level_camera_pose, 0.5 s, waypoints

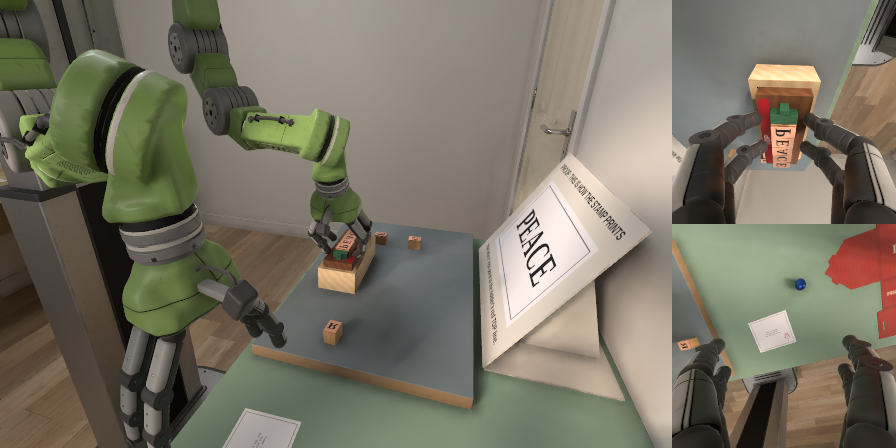R -123 289 275, 10 99 2, -55 8 -83, 126, tips 18 -74 147, 18 74 147, -18 74 147, -18 -74 147. L 11 347 683, 12 93 35, -95 1 31, 46, tips 18 29 147, 18 -33 147, -18 -27 147, -18 27 147. Base. Camera 1212, 0 40 91, 100 1 0
R469572319510599502445508417126t500500500i500500500m500500500r500500500 L503587421512593535405501531046t500500500i500500500m500500500r500500500 B500500500

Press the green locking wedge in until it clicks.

L503583421512593535405501531041i500504500
